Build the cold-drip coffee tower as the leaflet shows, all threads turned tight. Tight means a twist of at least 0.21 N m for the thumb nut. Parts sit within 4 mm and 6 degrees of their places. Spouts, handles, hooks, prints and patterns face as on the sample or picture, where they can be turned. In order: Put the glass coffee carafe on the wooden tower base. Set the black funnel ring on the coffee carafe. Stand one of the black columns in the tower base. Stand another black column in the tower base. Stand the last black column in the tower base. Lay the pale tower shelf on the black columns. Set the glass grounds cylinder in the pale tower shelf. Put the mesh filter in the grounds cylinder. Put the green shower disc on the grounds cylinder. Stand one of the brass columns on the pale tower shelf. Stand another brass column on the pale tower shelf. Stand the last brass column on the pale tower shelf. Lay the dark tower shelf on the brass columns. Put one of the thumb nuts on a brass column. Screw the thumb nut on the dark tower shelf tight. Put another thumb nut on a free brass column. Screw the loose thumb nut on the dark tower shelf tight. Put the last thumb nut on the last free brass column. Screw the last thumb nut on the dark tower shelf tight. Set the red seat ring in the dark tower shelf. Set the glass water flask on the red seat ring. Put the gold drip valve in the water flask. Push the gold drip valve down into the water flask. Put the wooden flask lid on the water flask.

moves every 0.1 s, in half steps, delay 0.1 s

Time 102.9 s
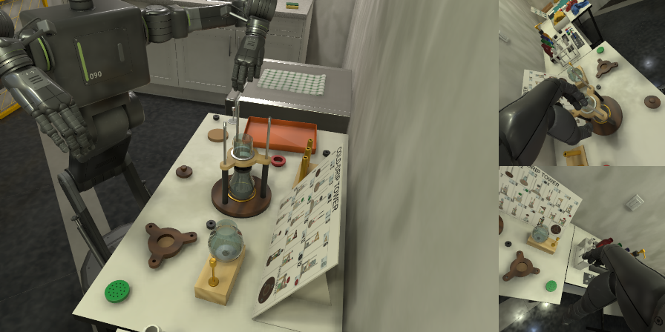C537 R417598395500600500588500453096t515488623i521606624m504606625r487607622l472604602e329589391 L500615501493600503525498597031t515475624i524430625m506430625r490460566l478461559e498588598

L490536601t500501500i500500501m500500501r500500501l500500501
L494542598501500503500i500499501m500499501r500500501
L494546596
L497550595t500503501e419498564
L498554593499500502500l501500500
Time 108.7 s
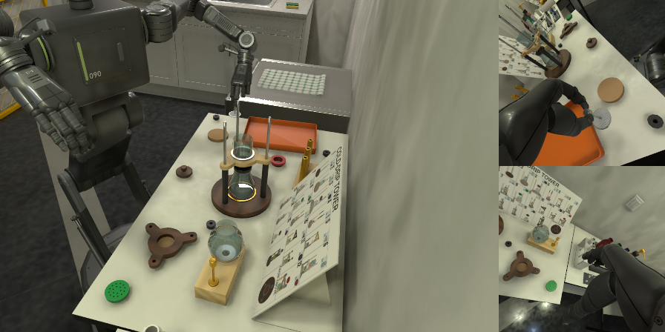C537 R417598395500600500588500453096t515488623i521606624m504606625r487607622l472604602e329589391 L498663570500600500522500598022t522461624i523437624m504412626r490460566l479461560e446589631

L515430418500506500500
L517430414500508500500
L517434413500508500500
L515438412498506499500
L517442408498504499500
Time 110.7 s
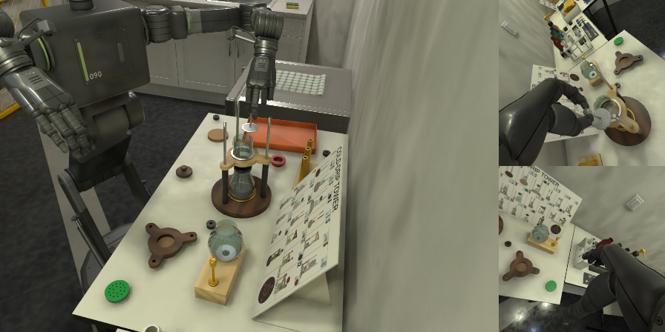C537 R417598395500600500588500453096t515488623i521606624m504606625r487607622l472604602e329589391 L508622471500600501517500599022t522461624i523437624m504412626r490460566l479461560e510587571

L477508475
L488502491
hold
hold
hold
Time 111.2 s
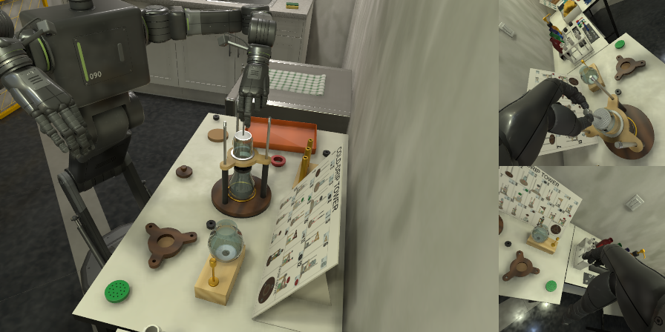C537 R417598395500600500588500453096t515488623i521606624m504606625r487607622l472604602e329589391 L505623467499600500515500599022t522461624i523437624m504412626r490460566l479461560e511587567

hold
hold
L499498504
L498498506
L498498506
hold
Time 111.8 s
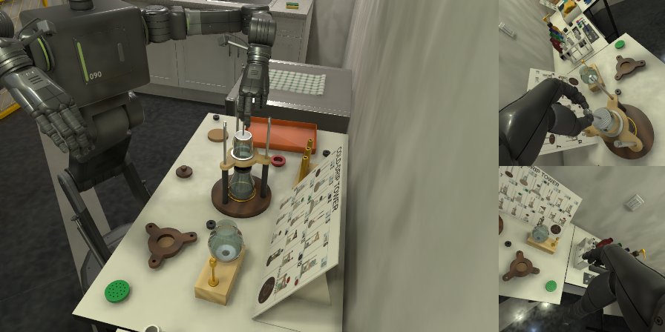C537 R417598395500600500588500453096t515488623i521606624m504606625r487607622l472604602e329589391 L505623468499600500516500599022t522461624i523437624m504412626r490460566l479461560e511587568

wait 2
L499498502498500499500
L499498504495502496500
L499498504493502495500
hold
L499500502
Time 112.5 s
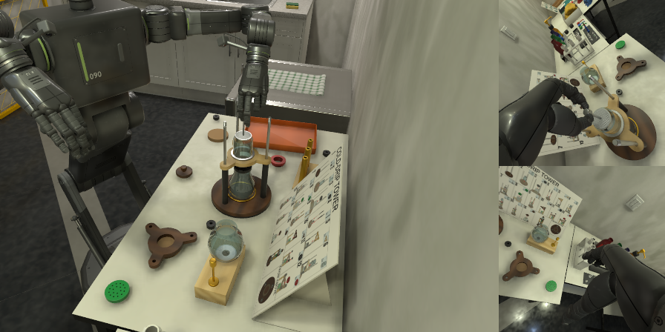C537 R417598395500600500588500453096t515488623i521606624m504606625r487607622l472604602e329589391 L505623468501600497516503599022t522461624i523437624m504412626r490460566l479461560e510588569

L497504501
L497506501
L499506502
L499506502
L499508502
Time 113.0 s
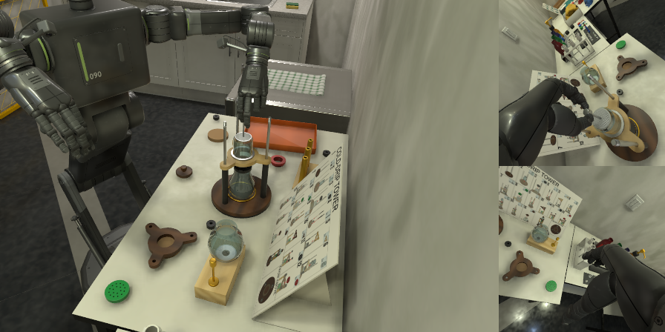C537 R417598395500600500588500453096t515488623i521606624m504606625r487607622l472604602e329589391 L505625468501600497516503599022t522461624i523437624m504412626r490460566l479461560e510589570

L499508502
L499508502
L497504501
hold
L499498502
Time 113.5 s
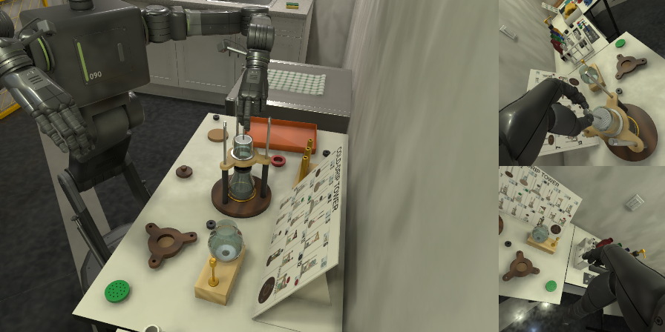C537 R417598395500600500588500453096t515488623i521606624m504606625r487607622l472604602e329589391 L505627468501600497516503599022t522461624i523437624m504412626r490460566l479461560e510589570

L499498502
hold
L499500502
L499512502
L499528502
L499550502e499510502
L499564502
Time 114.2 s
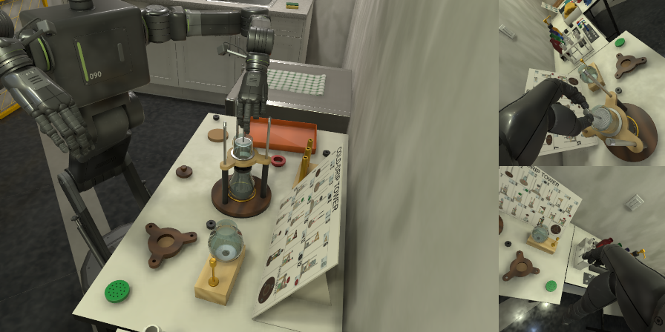C537 R417598395500600500588500453096t515488623i521606624m504606625r487607622l472604602e329589391 L505632468501600497516503599022t522461624i523437624m504412626r490460566l479461560e510591570

L499558502502500501500
L499542502
R499498502 L498520499
L497506501
hold
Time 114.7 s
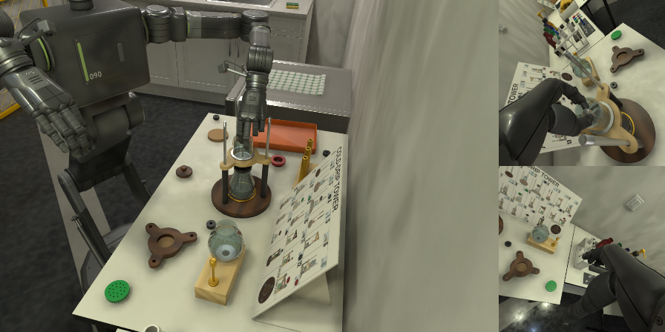C537 R417598395500600500588500453096t515488623i521606624m504606625r487607622l472604602e329589391 L505643468501600498516502599022t522461624i523437624m504412626r490460566l479461560e510594570

hold
hold
Lt498504501i500498500
Lt499505501
Lt500505501i499497500
Lt500503500
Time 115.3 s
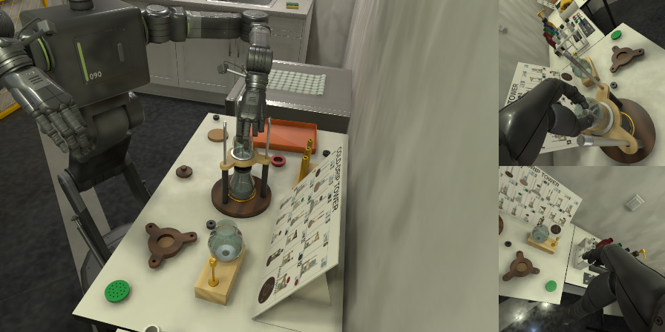C537 R417598395500600500588500453096t515488623i521606624m504606625r487607622l472604602e329589391 L505643468501600498516502599025t521464624i523436624m504412626r490460566l479461560e510594570

Lt501501500
Lt501500500i501498500
Lt501498499
Lt501496499i502498500
Lt501495499i502498500
Lt499499500i501497500
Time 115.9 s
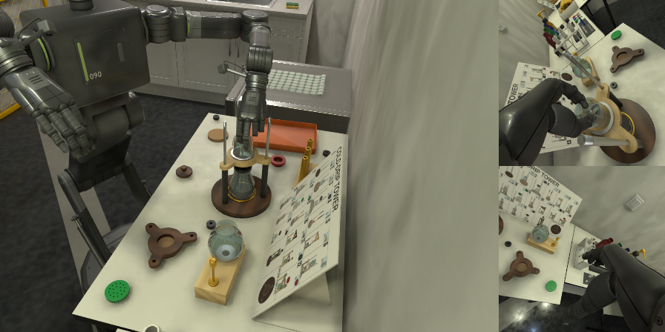C537 R417598395500600500588500453096t515488623i521606624m504606625r487607622l472604602e329589391 L505643468501600498516502599023t523461623i524435624m504412626r490460566l479461560e510594570

Lt499502501
Li499496501
Li499496501
Lt499503501
Ri501500500r500492501l500499501 Lt500504501i499496501
Ri502500500m501500500r500462496l502480507 Lt500505501
